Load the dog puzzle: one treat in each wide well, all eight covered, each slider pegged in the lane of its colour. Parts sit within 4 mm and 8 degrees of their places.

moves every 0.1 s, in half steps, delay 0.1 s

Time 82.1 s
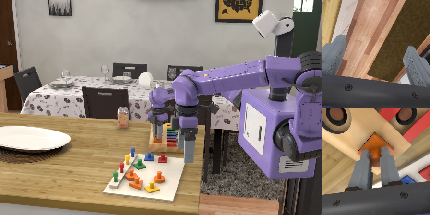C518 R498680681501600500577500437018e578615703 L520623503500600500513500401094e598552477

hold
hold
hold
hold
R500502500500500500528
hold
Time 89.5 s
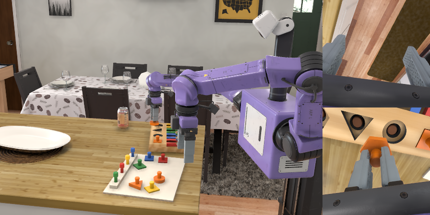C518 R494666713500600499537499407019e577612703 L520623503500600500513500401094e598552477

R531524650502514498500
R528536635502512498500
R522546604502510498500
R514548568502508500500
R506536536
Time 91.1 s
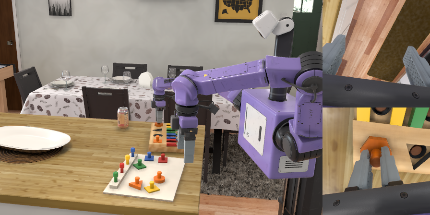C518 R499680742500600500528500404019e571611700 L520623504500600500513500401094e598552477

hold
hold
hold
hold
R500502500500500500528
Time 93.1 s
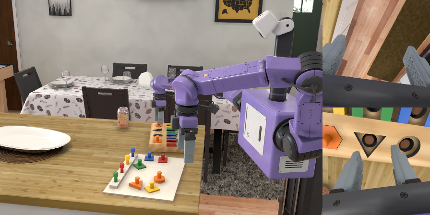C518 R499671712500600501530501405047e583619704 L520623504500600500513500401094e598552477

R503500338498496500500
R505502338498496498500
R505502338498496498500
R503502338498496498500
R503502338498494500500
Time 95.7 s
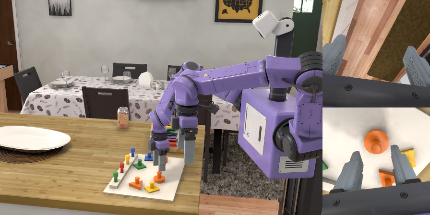C518 R501679593500600500541500409047e535591662 L520623504500600500513500401094e598552477

R502540500500500500493
R502554500e487528494
R502554500
R502538500
hold
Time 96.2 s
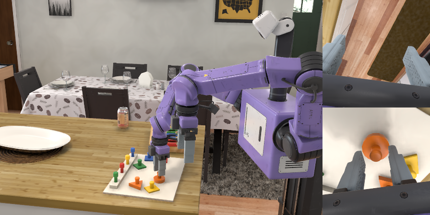C518 R501686593500600500541500409040e533595661 L520623503500600500513500401094e598552477

R500508500
R500502500500500500461
hold
hold
hold
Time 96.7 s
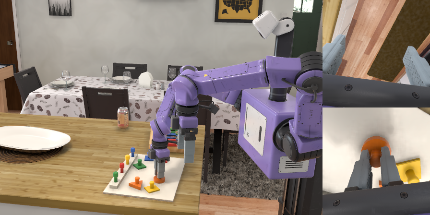C518 R501688593500600500541500409018e532596661 L520623503500600500513500401094e598552477

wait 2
R500482502
R499462504
R499428514
R500402531e535462541
R501396563e551466566
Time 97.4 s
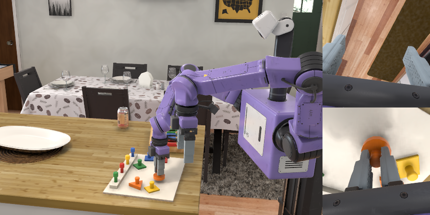C518 R501682594500600500541500409018e535591664 L520623503500600500513500401094e598552477

R499406595e564480585
R498434624e571500599
R496460642e579518604
R497480650e583534603
R498494654e584546595
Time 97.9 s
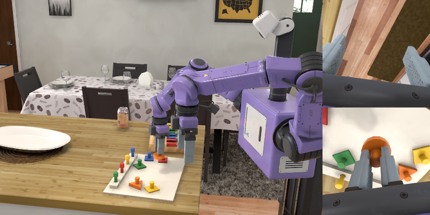C518 R500667614500600499541499409018e549591682 L520623503500600500513500401094e598552477

R498498654e586554587
R500502657e588560577
R498502656e589564569
R497504658
R497502658
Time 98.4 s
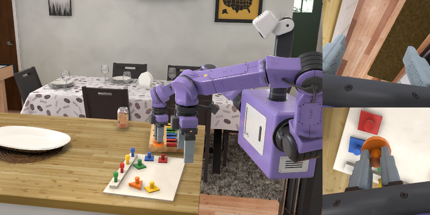C518 R500666640500600499541499409018e563600695 L520623503500600500513500401094e598552477

R497502658
R500502657
R500504657
R498506656
R498512656
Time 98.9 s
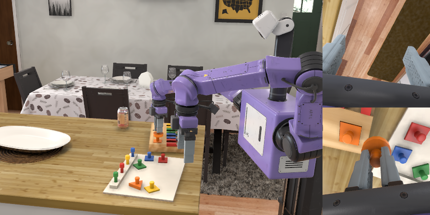C518 R499666670500600499541499409018e577612703 L520623503500600500513500401094e598552477

R497524650
R499540636
R500550602
R502554565
R502540535
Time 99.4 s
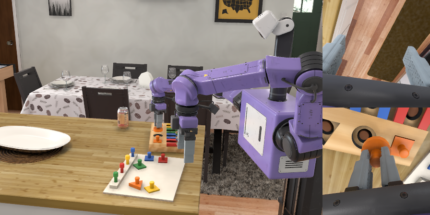C518 R498671697500600499541499409018e582618704 L520623504500600500513500401094e598552477

hold
hold
hold
R500500500
hold
hold
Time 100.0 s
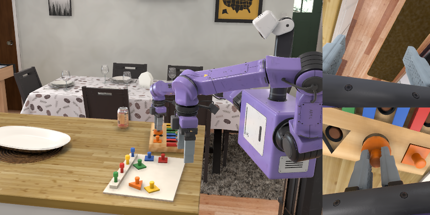C518 R499676701500600500541500409018e582619704 L520623504500600500513500401094e598552477

R498508500
R498516500
R500524500
R500528500
R500528500
R500526500
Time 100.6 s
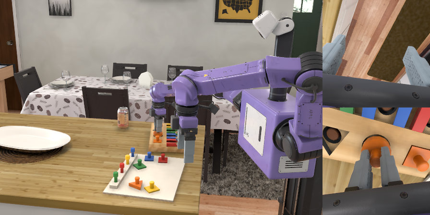C518 R498679701500600500541500409018e582619704 L520623503500600500513500401094e598552477

R500518500
hold
hold
hold
hold
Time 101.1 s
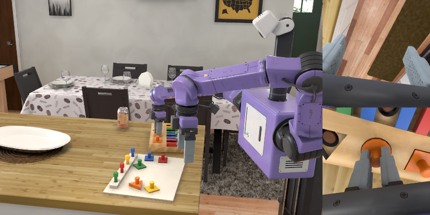C518 R498682701500600500541500409018e582619704 L520623503500600500513500401094e598552477

R500502500500500500528
hold
hold
hold
R500490500
R500476500
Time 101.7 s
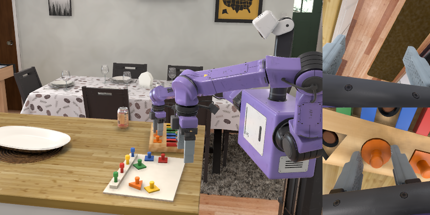C518 R498683702500600500541500409046e582619704 L520623504500600500513500401094e598552477

R501460496
R498448487
R495448460
R488456423
R482470387
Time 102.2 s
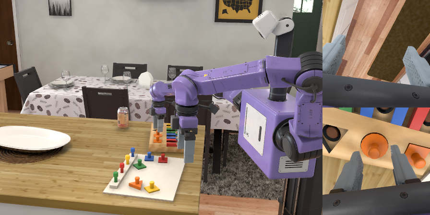C518 R498676700500600500541500409046e582618704 L520623504500600500513500401094e598552477

R476482363
R476492351
R475496347
R476500345
R476502345e420440457
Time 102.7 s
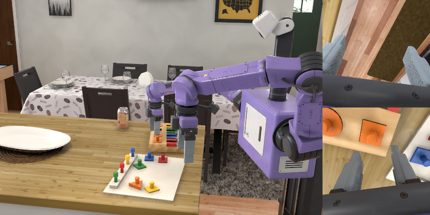C518 R493672672500600501541501409046e570607700 L520623503500600500513500401094e598552477

R476502343
R476500343
R476500341
R476500343e411454419
R474500343e413464411
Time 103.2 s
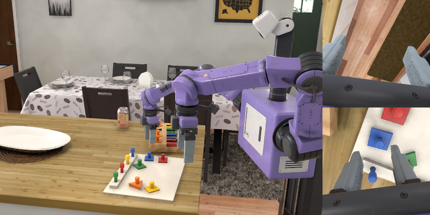C518 R489672646500600501541501409046e556597691 L520623504500600500513500401094e598552477

R474500343e416470403
R474502343e420476394
R474500343e427480389
R474502341e432488382
R474502341e437496377
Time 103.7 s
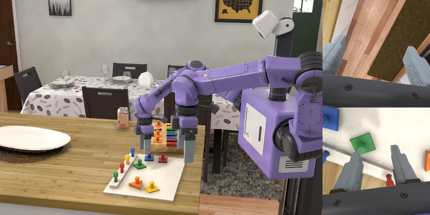C518 R483672613501600501541500409046e537590667 L520623503500600500513500401094e598552477

R476508345e444508376
R477518349e452516375
R479528372e461526391
R485538406
R490536443
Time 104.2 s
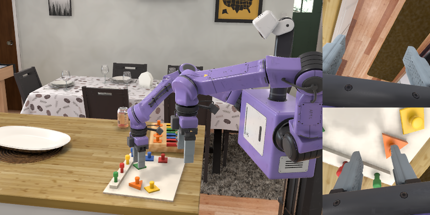C518 R479674587501600501541500409046e529592648 L520623503500600500513500401094e598552477

hold
hold
R498504498
hold
hold
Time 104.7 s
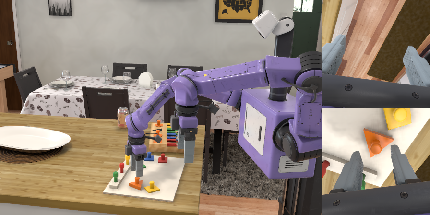C518 R478679580500600500541500409046e527595641 L520623504500600500513500401094e598552477

hold
R500520502500500500495
R502538502500500500493
R502554502
R502552500
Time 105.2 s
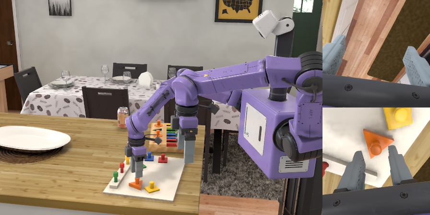C518 R478681580500600500541500409039e527596641 L520623503500600500513500401094e598552477

R500538500
hold
R500508500
R502502500500500500461
hold
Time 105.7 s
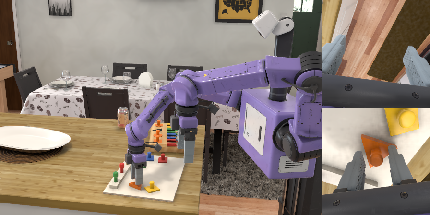C518 R478688580500600500541500409039e526599640 L520623503500600500513500401094e598552477

hold
R500500500
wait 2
R500484500
R500462502e506486511
R502428513e512466523
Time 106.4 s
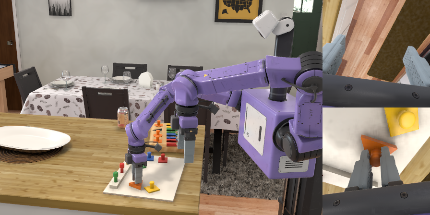C518 R478687580500600500541500409019e526599640 L520623503500600500513500401094e598552477

R504402531e521452542
R509396563e530444567
R516406592e539450588
R519432619500498500500e545466608
R521458638e552482617
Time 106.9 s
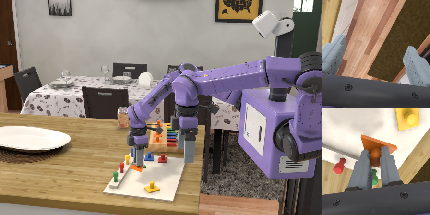C518 R479670589500600500541500409019e530591649 L520623503500600500513500401094e598552477

R522480648e556496618
R523492653502498498500e562506617
R523498653e565516612
R524500655502498498500
R525502653
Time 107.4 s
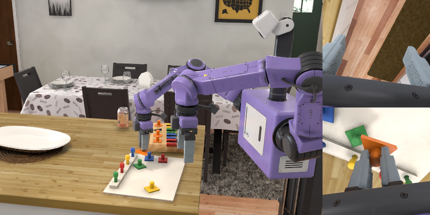C518 R483666617499600500542500409019e541589672 L520623503500600500513500401094e598552477

R524502655500496498500
R523502653e582544586
R522502655e583554580
R522502655502498498500
R522502655502498500500
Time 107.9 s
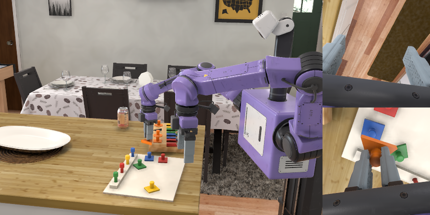C518 R488666647500600499544499410019e556596690 L520623503500600500513500401094e598552477

R524502655
R525502653502498500500
R524502655502498498500
R524502655502496498500
R524504655
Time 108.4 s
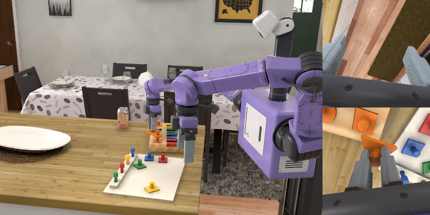C518 R492666676499600500545500411019e571607700 L520623504500600500513500401094e598552477

R524504655
R524506655
R525510653500498498500
R522524646
R521538632
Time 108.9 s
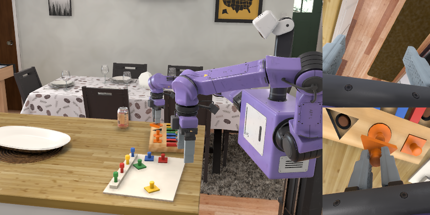C518 R496667706500600499547499411019e580616703 L520623504500600500513500401094e598552477

R516550601502498500500
R510552565
R506538534
hold
hold
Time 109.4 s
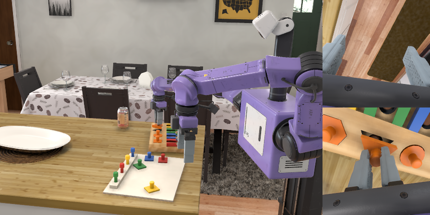C518 R499675721500600500547500412019e581617704 L520623504500600500513500401094e598552477

hold
hold
R500510500
R500518500
R498526500
R500528500
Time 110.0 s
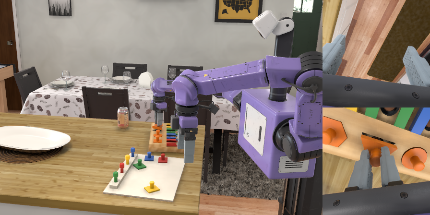C518 R499677722500600500547500412019e581617704 L520623504500600500513500401094e598552477

R500528500
R500526500
R500518500
hold
hold
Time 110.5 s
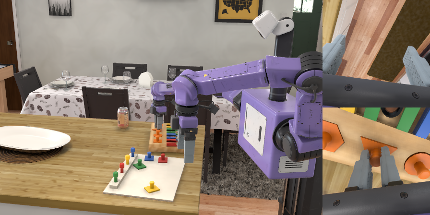C518 R499682722500600500547500412019e580617703 L520623504500600500513500401094e598552477

hold
hold
hold
R500502500500500500528
hold
hold
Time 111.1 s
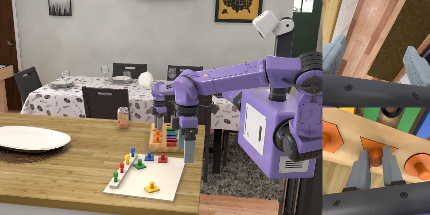C518 R499682722500600500547500412039e580617703 L520623503500600500513500401094e598552477

R500500500
R500490500
R500476500
R499458494
R499448486500498500500
R494448456500492500500
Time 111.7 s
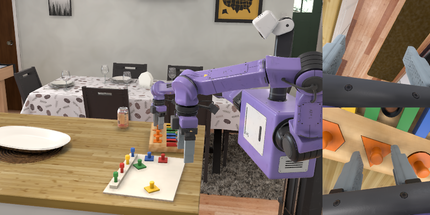C518 R499680722500600500548500412047e581617704 L520623504500600500513500401094e598552477

R490458419500484498500
R485470383500478498500
R481482360500472498500
R481492348500468500500
R480498342500466500500
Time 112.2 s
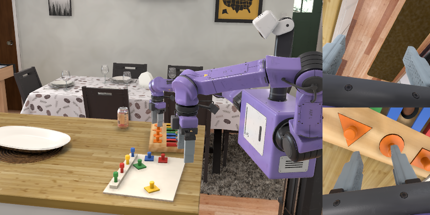C518 R496672706500600501556500417047e580616704 L520623504500600500513500401094e598552477

R481500340498464500500
R481500340498464500500
R481502340498464500500
R481504340498464500500e433448467
R480514344498464500500
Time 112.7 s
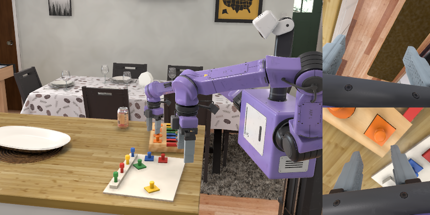C518 R492671676500600501574501432047e572608701 L520623504500600500513500401094e598552477

R481528350498466500500
R485540373498468500500
R488550410498470500500
R494546446498476502500
hold
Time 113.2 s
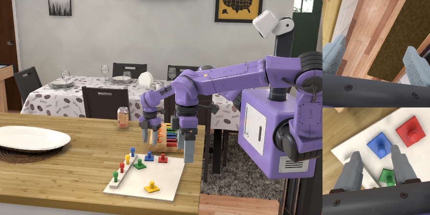C518 R489676649501600501587500451047e557600692 L520623503500600500513500401094e598552477

hold
hold
hold
hold
R500520500500500500494
